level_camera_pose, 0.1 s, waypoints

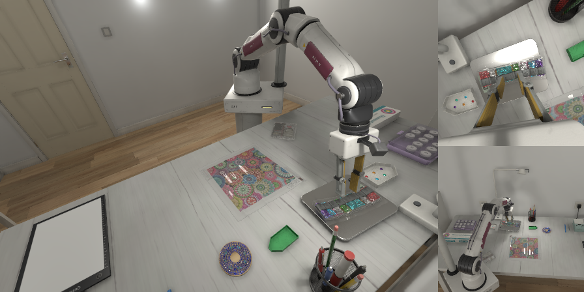R 321 480 392, 6 98 -21, -96 0 -27, 36. Camera 561, -7 59 81, 99 12 0
R580620348506598479404500473036

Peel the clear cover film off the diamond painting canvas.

R580619348506598480404500473036
